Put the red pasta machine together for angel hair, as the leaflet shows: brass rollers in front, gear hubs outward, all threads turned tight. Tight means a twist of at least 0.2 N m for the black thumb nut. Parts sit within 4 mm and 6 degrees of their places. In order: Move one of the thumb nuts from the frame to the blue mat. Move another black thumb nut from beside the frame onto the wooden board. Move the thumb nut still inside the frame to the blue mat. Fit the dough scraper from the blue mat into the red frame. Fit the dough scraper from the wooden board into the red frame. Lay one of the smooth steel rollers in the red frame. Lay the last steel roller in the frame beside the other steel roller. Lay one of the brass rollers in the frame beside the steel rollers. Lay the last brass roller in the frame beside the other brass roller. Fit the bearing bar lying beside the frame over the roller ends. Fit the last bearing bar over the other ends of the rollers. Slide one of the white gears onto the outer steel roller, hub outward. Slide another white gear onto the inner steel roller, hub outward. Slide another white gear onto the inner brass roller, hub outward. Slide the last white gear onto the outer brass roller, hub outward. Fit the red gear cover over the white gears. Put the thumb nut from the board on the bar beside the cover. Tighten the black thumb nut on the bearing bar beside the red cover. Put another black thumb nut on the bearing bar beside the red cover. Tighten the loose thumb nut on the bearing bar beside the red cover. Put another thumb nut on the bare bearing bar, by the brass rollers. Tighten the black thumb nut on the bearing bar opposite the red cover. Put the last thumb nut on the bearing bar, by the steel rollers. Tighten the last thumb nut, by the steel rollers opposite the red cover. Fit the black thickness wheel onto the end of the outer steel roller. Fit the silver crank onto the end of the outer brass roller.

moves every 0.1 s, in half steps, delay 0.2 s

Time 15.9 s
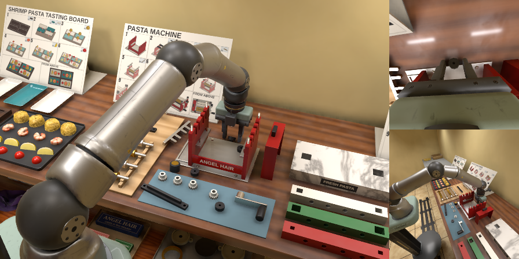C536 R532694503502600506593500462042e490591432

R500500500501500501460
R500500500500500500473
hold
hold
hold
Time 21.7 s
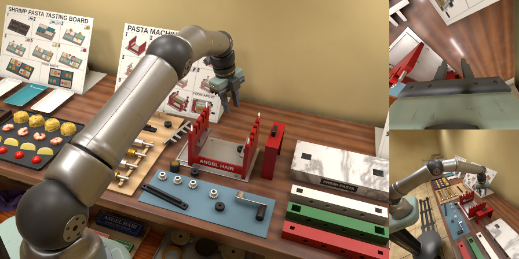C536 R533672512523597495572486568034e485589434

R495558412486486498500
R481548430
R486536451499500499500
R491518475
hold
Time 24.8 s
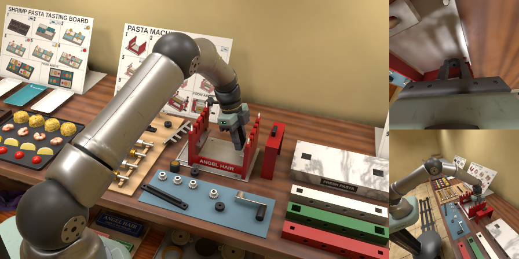C536 R537688487528594480558500581025e488585430

R492420503
R497410500
R497414497
R491438475
R480468445
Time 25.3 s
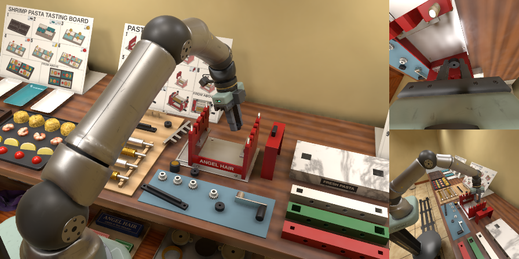C536 R533670489528594480558500581025e484575426

R468506417
R462534401
R463548391
R470548386
R483548384
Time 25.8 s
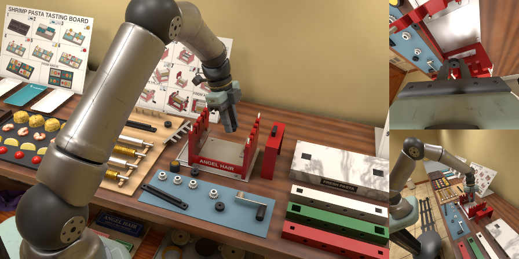C536 R527665472528594481558499581025e479560415

R496550386
R510550385
R520546389
R524544393
R522542405
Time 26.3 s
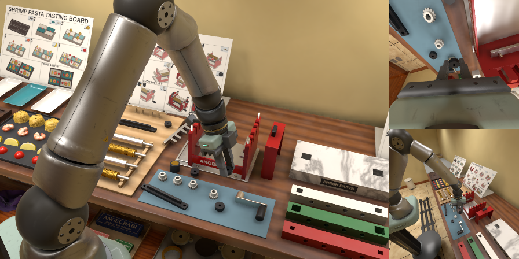C536 R524679440528594480558499581025e477552405

R517536433
R509530464
R504530484
R501528496
R500516500
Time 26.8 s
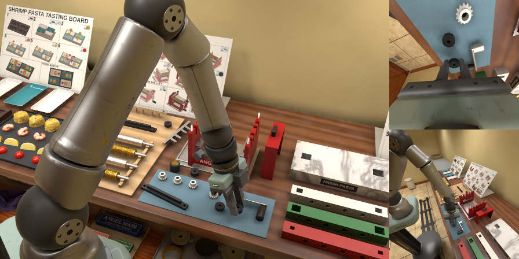C536 R529689419528594480558500581025e482553403

R500504500
hold
hold
R500500500500500500513
hold
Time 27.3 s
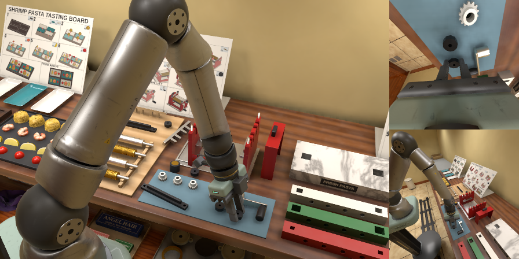C536 R529693418528594480558500581025e483556406

hold
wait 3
R486474509501500501500
R467452518502498504496
R430460527506498511500
R396482537512498517496
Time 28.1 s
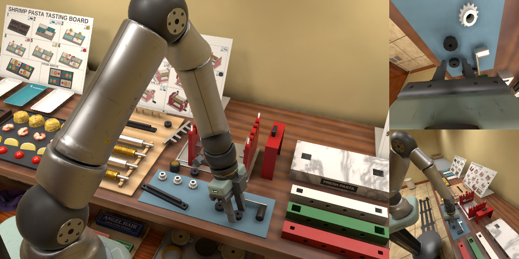C536 R528691419528594481558500581038e482554405

R382492543515496519500
R378496541515496522496
R381498541513496524500
R386498538513496521500
R406498532512496517500
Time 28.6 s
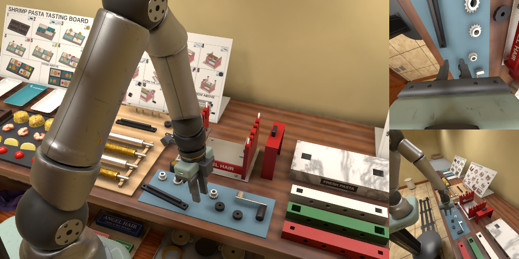C536 R501685428514599491556500583026e474546397

R431500523509498514500
R464500512
R489500503502500504497
R499500501501500501497
hold
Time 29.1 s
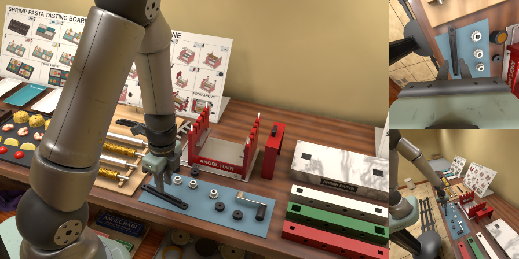C536 R479684436501600500553500585026e472545396

hold
hold
R500518500
R499534501499500501500
R500538503
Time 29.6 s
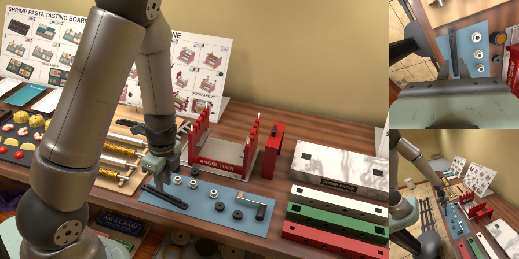C536 R479685436500600501553499585023e472545396

R501532501
R499518501
R499506501
hold
R501500499500500500477
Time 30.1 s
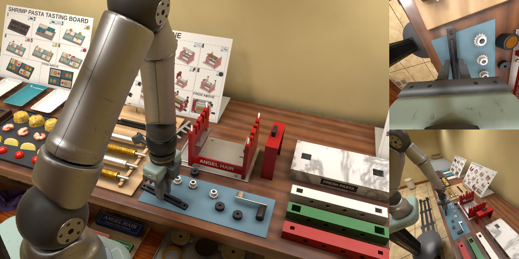C536 R479693436499600500553500585023e475550403

hold
R500500500
hold
hold
hold
hold
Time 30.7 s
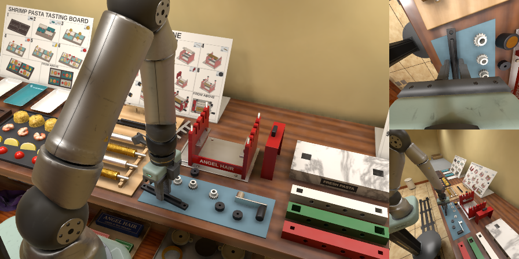C536 R479693436499600500553500585023e475550403

hold
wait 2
R503468503
R507436510
R523416525500496500500
R539408543500494500500
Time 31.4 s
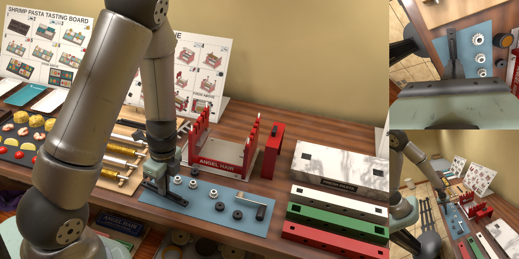C536 R479688437500600500553500585007e475548401

R551406554500494500500
R554406557500494500500
R555408561500492500500
R558412564500492500500
R565426570500492500500
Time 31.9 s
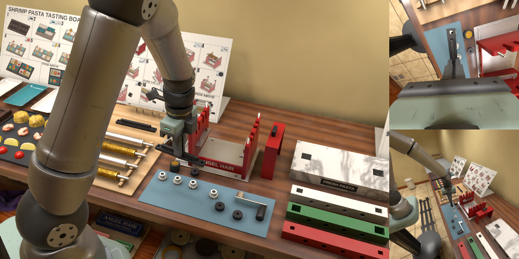C536 R491662450500600500549500587007e472541387

R571448579500492500500
R577484584500490500500
R580514587500490500500
R580536584501490499500
R574546579501490499500
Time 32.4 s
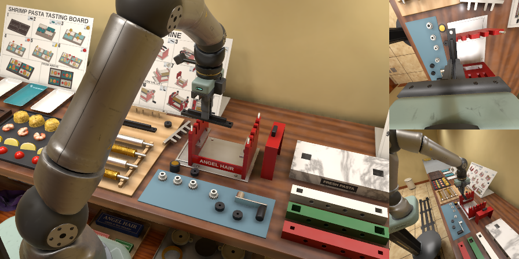C536 R510649470499600499541501591007e481547393

R560542565501492499500
R544532547501496499500
R522516523501498499500
hold
hold
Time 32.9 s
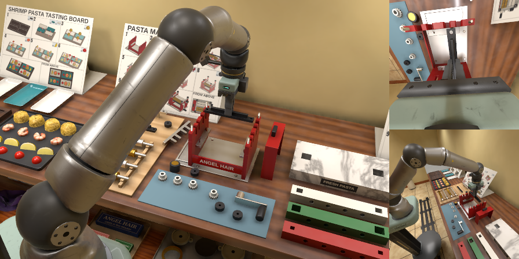C536 R526658488499600499535501594007e494566409

hold
R499520501500498500500
R496538502
R497552500e513520507
R500556500500500497500e514522508
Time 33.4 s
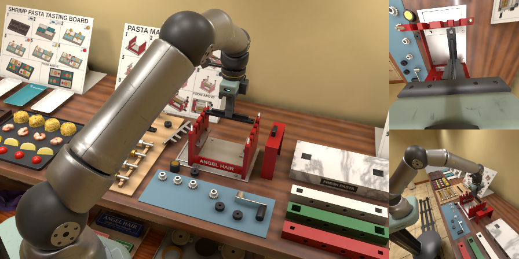C536 R526661488500600500534500594007e495568410

R501548501
R499536501
R499526499
R499520499
R500516500
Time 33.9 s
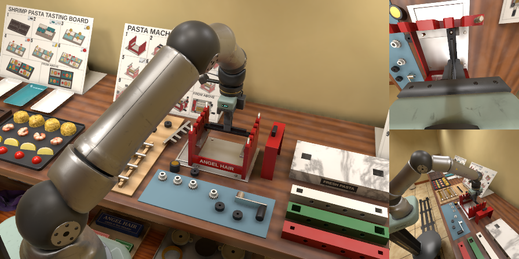C536 R526674488501600500534500594007e498573413

R500514500
R500508500
R500506500500500500500
hold
hold
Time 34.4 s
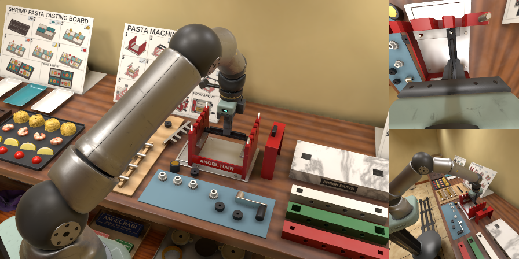C536 R526677488500600500534500594007e498575414

R500504500
R500502500500500500515
hold
hold
hold
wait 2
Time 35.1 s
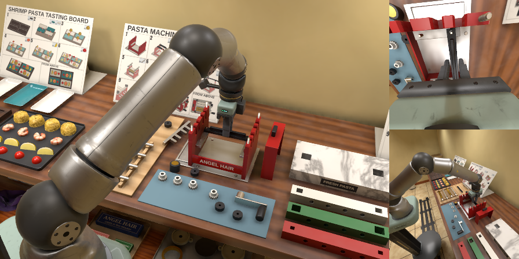C536 R525677488500600500534500594022e499575414

R500468500
R496438502
R469422504
R436426506
R407442511
R391460513
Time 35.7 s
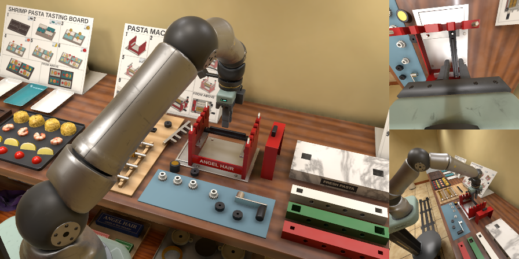C536 R523666489500600500534500594022e495569411

R386472516
R385478520
R386496527
R391516537
R401540546
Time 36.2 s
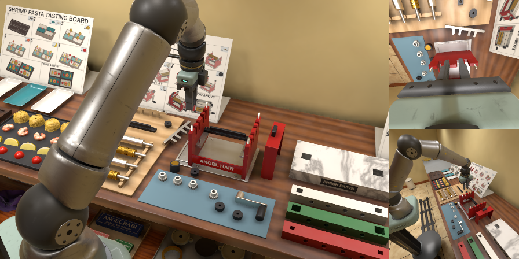C536 R494655492500600500534500594022e481558411

R411558553
R418568557
R424570557
R426572557
R429570554
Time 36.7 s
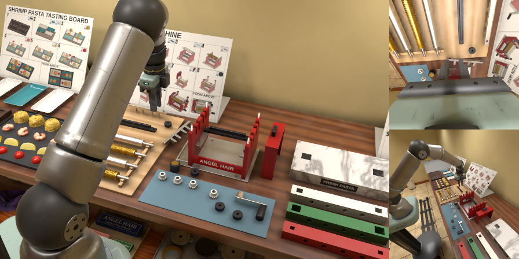C536 R467666505500600500534500594022e472565425

R443556542
R460538531
R479518516
R493506504500502500500
hold
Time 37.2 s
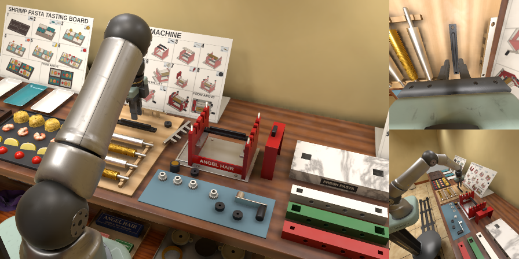C536 R450683518500600500534500594022e463580440

hold
R500516500
R501532501
R501536501
R501530499
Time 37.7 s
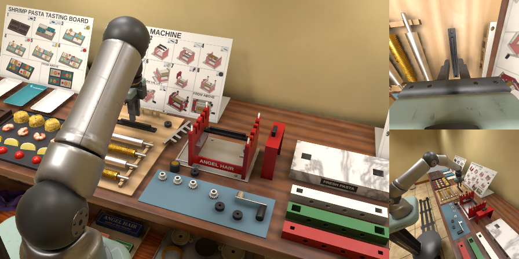C536 R449685518500600500535500594022e462582441

R501518499
hold
hold
R500498500501500499478
hold
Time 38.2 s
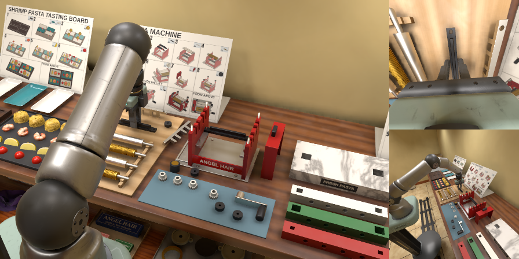C536 R449691518500600500534500594022e462585443

hold
hold
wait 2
R501472499
R508444494
R532426478e526452464
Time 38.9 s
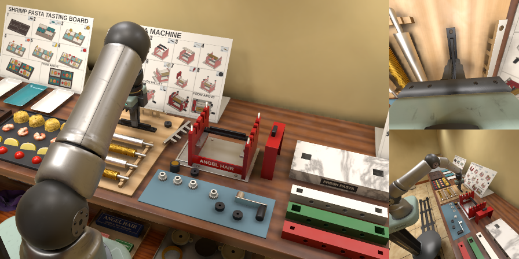C536 R449691518501600500534500594007e462585443

R556424465
R571424454
R574428451
R577430451
R579432451
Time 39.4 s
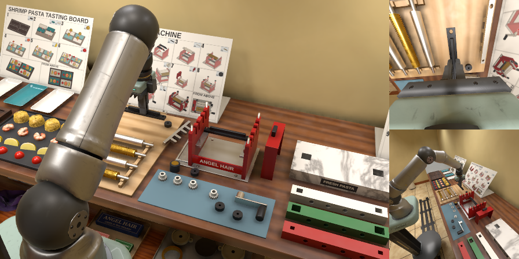C536 R460672511501600501535499594007e469571432

R581440447
R585450445
R590466442
R593482440
R596500440
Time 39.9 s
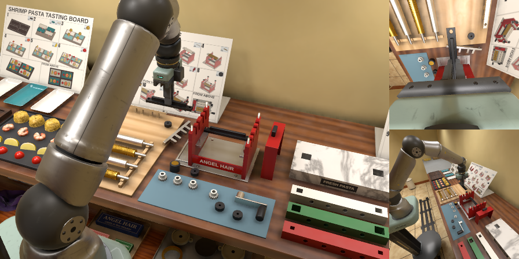C536 R482655497501600501534499594007e477558415

R596514440
R595520441
R589520444
R571516454
R550510468
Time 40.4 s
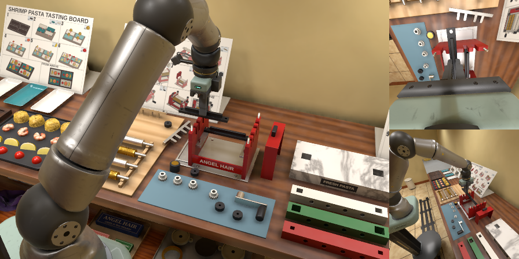C536 R509655481500600500534500594007e486556403

R524506484
R508502494
R500500500
hold
R500502500
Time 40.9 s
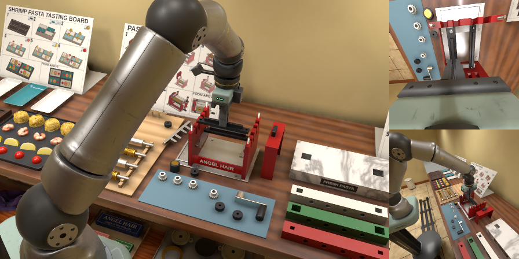C536 R521658473500600500534500594007e491556399

R500518500
R499538499499498501500
R497552500
R499556501
R500548500
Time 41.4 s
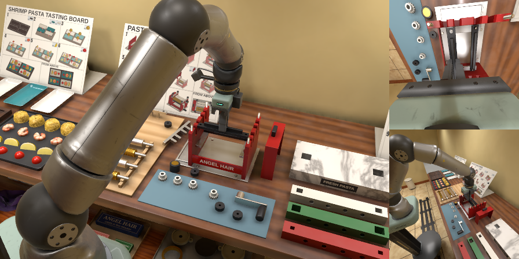C536 R520664473500600499534501594007e492558400

R501536499
R500524500
R500518500
R500516500
R500514500
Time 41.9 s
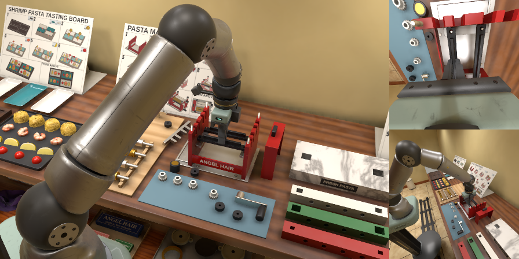C536 R520674473500600499534500594007e495563404

R499508501
hold
hold
R500502500
R500502500500500500515
hold
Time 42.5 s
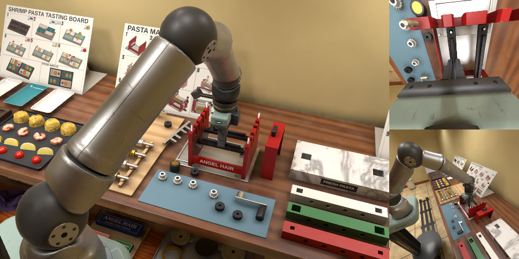C536 R520677473500600499534500594007e495564405

hold
hold
hold
hold
R500466500
R494434503500500500505e487472476
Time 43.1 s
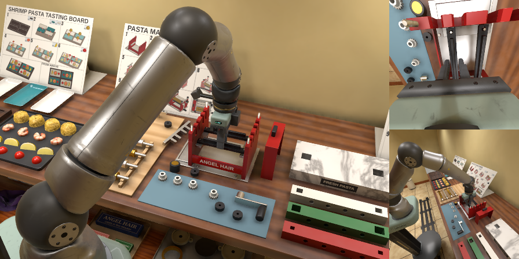C536 R520677473500600499534500594022e495564405

R468422519
R442430538500500500508
R417450556
R400472562500500500505
R393488561
